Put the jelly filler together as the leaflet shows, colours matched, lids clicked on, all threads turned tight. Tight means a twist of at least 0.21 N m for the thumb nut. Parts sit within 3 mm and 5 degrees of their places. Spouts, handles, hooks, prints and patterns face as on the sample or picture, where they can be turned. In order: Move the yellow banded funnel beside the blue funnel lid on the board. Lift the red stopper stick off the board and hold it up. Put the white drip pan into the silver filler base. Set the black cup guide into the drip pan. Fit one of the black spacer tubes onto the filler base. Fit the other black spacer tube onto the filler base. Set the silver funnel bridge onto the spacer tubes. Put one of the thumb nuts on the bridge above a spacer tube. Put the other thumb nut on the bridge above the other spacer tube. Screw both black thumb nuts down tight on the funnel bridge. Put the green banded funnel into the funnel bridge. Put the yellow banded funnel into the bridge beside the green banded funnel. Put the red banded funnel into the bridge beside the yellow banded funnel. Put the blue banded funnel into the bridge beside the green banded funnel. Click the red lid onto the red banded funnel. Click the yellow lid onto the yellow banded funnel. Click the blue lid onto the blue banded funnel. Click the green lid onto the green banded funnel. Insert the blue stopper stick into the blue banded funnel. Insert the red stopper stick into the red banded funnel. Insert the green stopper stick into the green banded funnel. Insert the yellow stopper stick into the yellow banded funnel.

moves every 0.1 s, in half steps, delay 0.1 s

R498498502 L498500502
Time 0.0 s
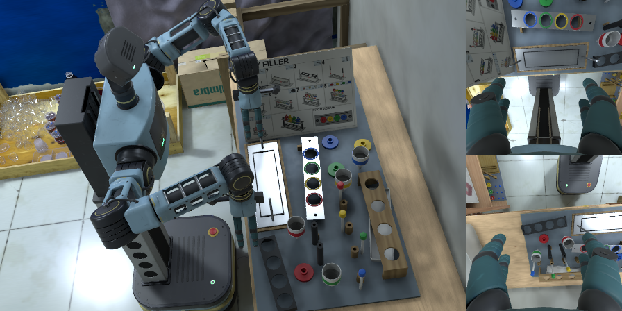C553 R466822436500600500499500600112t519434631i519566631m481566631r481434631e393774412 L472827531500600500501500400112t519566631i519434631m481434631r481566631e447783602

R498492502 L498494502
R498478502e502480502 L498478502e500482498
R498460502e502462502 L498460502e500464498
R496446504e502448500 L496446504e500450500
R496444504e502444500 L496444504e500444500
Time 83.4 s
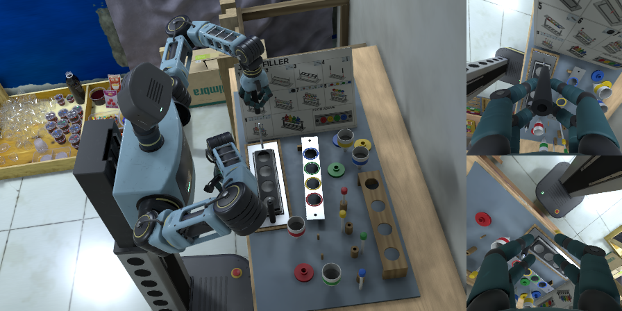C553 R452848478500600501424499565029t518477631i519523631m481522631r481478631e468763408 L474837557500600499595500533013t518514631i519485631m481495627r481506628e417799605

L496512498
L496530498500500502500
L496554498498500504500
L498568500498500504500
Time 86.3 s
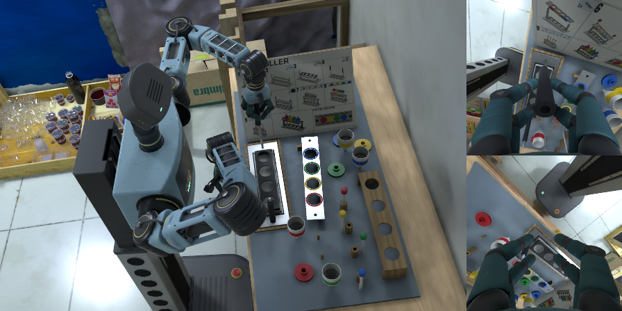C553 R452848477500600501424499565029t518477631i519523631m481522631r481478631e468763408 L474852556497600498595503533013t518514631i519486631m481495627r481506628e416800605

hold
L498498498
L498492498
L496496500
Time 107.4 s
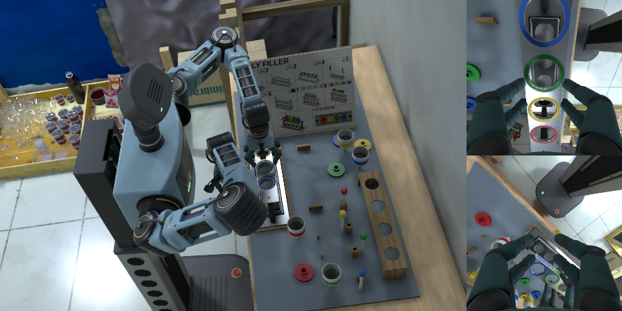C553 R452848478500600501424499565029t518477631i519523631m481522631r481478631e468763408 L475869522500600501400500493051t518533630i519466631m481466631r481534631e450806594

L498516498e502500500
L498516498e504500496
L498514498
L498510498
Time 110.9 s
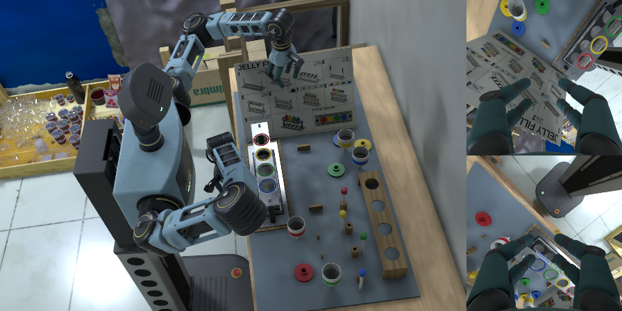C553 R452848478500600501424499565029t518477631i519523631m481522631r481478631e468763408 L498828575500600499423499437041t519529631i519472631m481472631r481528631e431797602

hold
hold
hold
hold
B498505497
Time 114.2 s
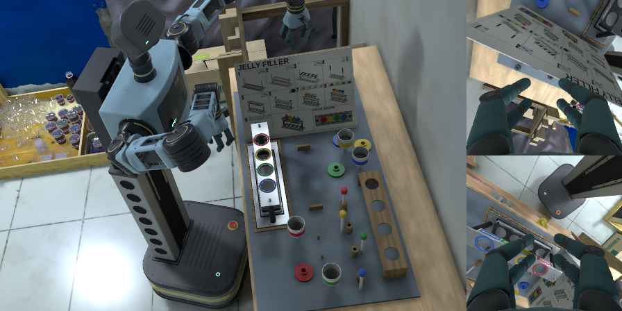C553 R444847520500600502437499578028t518478631i519522631m481522631r481478631e433765450 L514831619499600499416499446041t519529631i519472631m481472631r481528631e452797657

R537488360498474500500 L556534564502452498500
R538488356498472500500 L558536568502450498500
R538488354498472500500 L557538570502450498500
R538488354496472498500 L557542570502450498500
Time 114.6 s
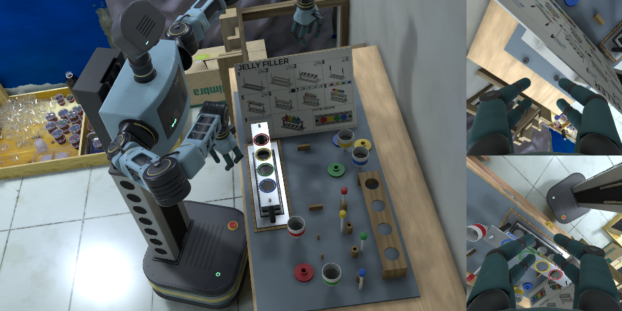C553 R450845498500600502426498567028t518478631i519522631m481522631r481478631e419772432 L524837630499600500433499425041t519529631i519472631m481472631r481528631e453798656

R538488354496472498500 L557552570502450498500
R540488352496472500500e413542448 L552574562500456498500
R540488352496472500500e421538459 L543602551500462498500
R540488352496472500500e432536469 L528624534502474498500
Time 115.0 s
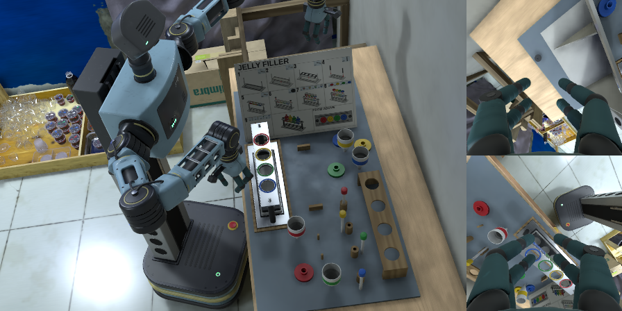C553 R457843475500600501417499555028t518478631i519522631m481522631r481478631e404779422 L532849639499600499453499412041t519529631i519472631m481472631r481528631e457800654

R540488352496472500500e443534476 L515636519
R538488352498472500500e453528483 L505642508
R538488352498472500500 L500642502
R540488352498472500500 L498638500
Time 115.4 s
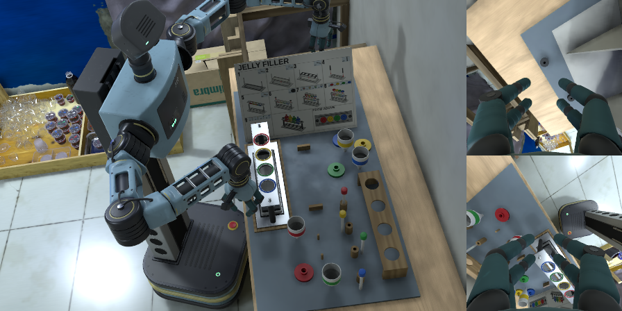C553 R464841453500600502409499542028t518478631i519522631m481522631r481478631e396785418 L534871641499600500457500410041t519529631i519472631m481472631r481528631e459804652

R540488356496472498500 L496626500
R535496370496476498500 L496604498
R529504390496480498500 L496578500
R519522423496486500500 L496552500
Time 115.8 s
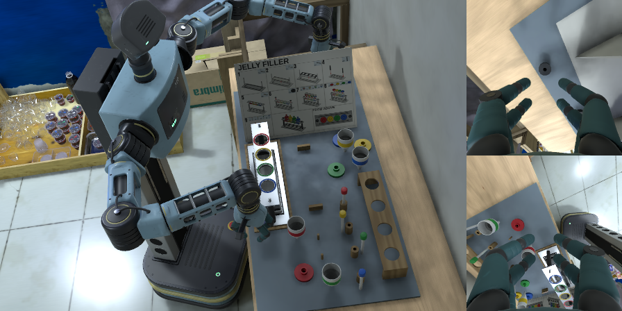C553 R470841435500600501405499531028t518478631i519522631m481522631r481478631e394787417 L534886641499600501456500410041t519529631i519472631m481472631r481528631e460809650

R509534455 L496532500
R503534478 L498516500
R501526492
R498516498 L498502500
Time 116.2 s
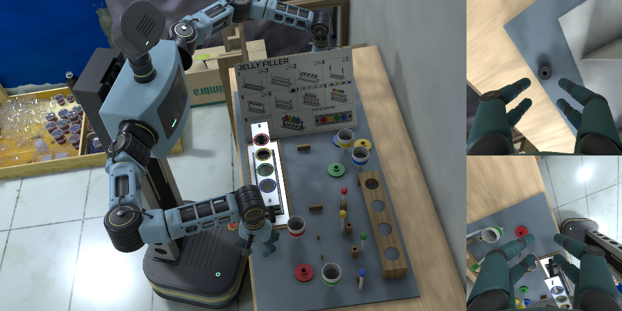C553 R471846429500600500404500527028t518478631i519522631m481522631r481478631e395788417 L533890641500600501456500410041t519529631i519472631m481472631r481528631e461811649

hold
R498502500
hold
hold
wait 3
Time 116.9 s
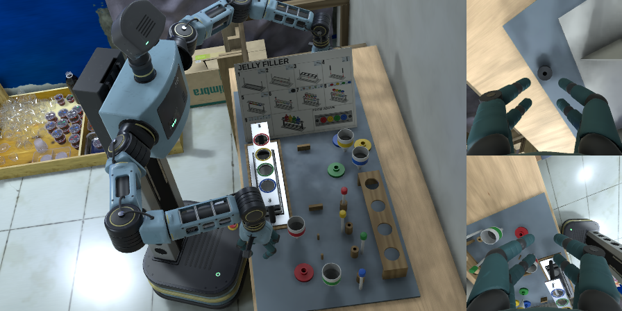C553 R471847429500600500404500527028t518478631i519522631m481522631r481478631e395789417 L533891641500600501456500410041t519529631i519472631m481472631r481528631e461811649

R498500498
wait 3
L498508500
L498520498498500500500
L498538498
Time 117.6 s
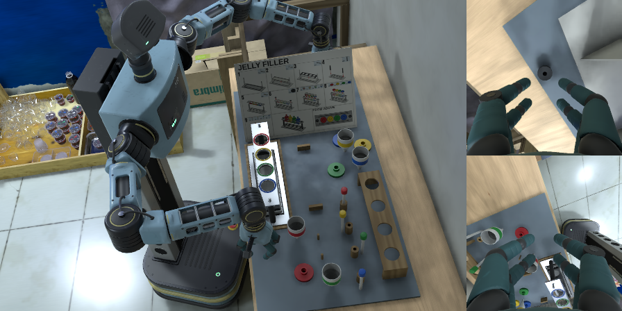C553 R471847429500600500404500527028t518478631i519522631m481522631r481478631e395789417 L533891641500600501456500410041t519529631i519472631m481472631r481528631e461811649

L498550498
L498550500
L498542500
L498528500
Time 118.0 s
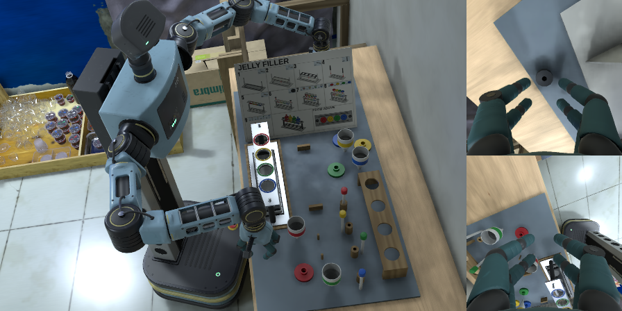C553 R471847429500600500404500527028t518478631i519522631m481522631r481478631e395789417 L533899641499600500456499410041t519529631i519472631m481472631r481528631e463814647

L498518500
hold
hold
hold
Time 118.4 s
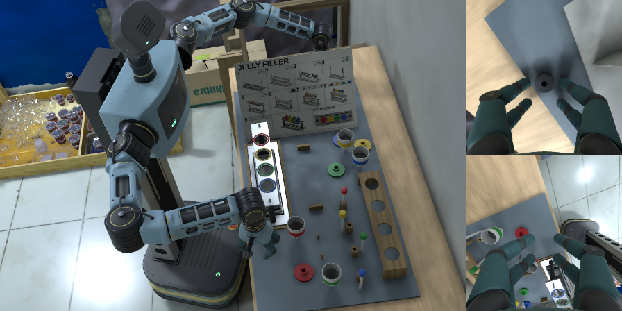C553 R471847429500600500404500527028t518478631i519522631m481522631r481478631e395789417 L533902641500600500456500410041t519529631i519472631m481472631r481528631e463816646

Lt500493500i500506500m500507500r500494500
Lt500496499i500503499m500504499r500497499
Lt500490497i500514496m500514496r500486496
Lt500494500i500505500m500506500r500495500
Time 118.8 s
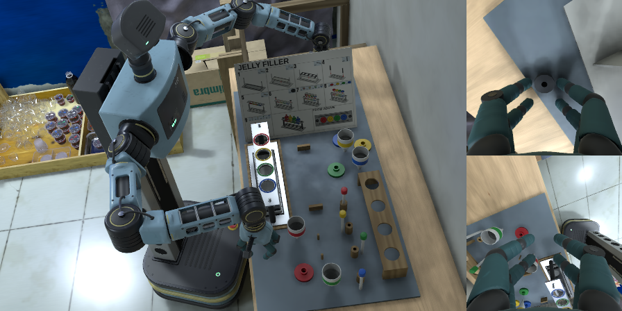C553 R471847429500600500404500527028t518478631i519522631m481522631r481478631e395789417 L534902641500600500456500410030t519523630i519477630m481478630r481523630e463816646

Lt500497501i500503501
Lt500503501i500497501m500501501r500499502
Lr500497501
L498500500500498500500t500495499i500506499m500505499r500495499
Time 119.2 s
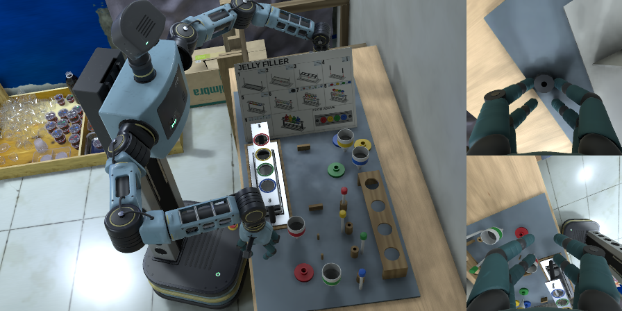C553 R471847429500600500404500527028t518478631i519522631m481522631r481478631e395789417 L533902641500600500456500410029t519523631i519477631m481482631r481519631e463816646

Lt500485496i500519494m500517494r500484494
Lt500478492i500530487m500527487r500475487
Lt500479491i500531485m500525486r500476487
Lt500480492i500530486m500516491r500485492
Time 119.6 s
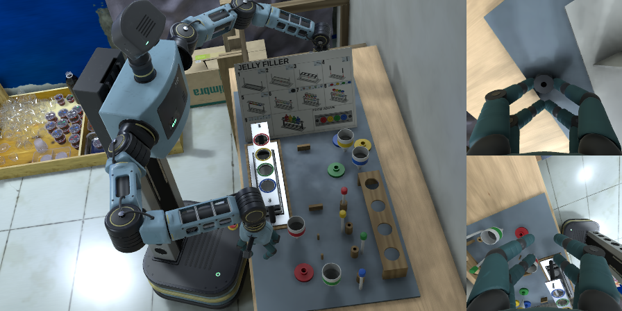C553 R471847429500600500404500527028t518478631i519522631m481522631r481478631e395789417 L534902641500600500457500410022t519518630i519480631m481496626r481506626e463816646

Lt500483493i500527488m500512493r500488494
Lt500484494i500525489m500510495r500490495
Lt500485495i500524491m500509496r500491496
Lt500486495i500523491m500508496r500492496
Li500522491m500508496
L498496500t500487496i500521492m500507497r500494498
L498480500t500488496i500520492m500506497
L498460500i500520493r500495498
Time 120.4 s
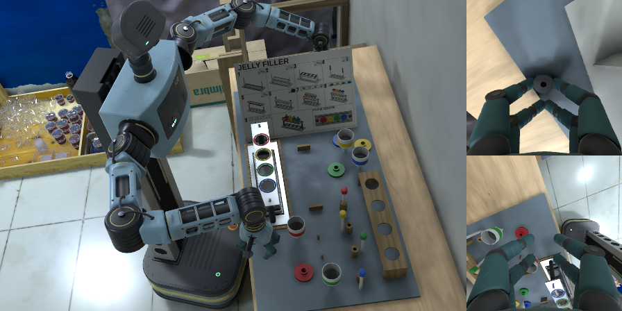C553 R471847429500600500404500527028t518478631i519522631m481522631r481478631e395789417 L534901641500600500457500410022t519518631i519480631m481495627r481507627e463815646

L498430500t500489496i500519493m500505498r500495498e491466517
L496404500i500518493m500504498r500496498
L496384500t500490497i500517494m500503499r500497499
L496376500
